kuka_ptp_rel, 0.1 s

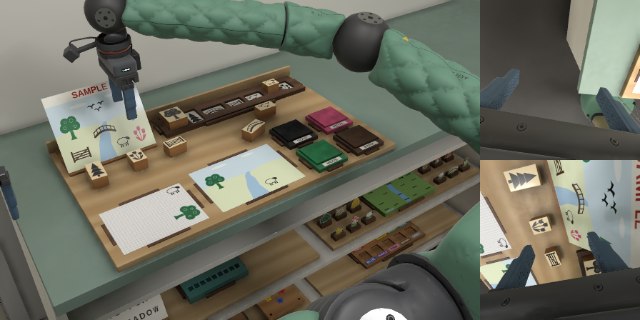R joints 100 -9 -84 60 96 -98 -25, 802 335 153, 0 0 -100, 100 9 0, 76. L joints -56 89 76 112 97 -109 22, 553 647 149, 0 0 -100, 0 -100 0, 110. Torso joints 447. Base. Camera -177 513 719, 73 -33 -60, -42 -91 -1

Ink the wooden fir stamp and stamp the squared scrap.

R: PTP_REL {A1 0.03, A2 -1.56, A3 0.16, A4 -0.47, A5 -0.25, A6 0.34, A7 1.84}
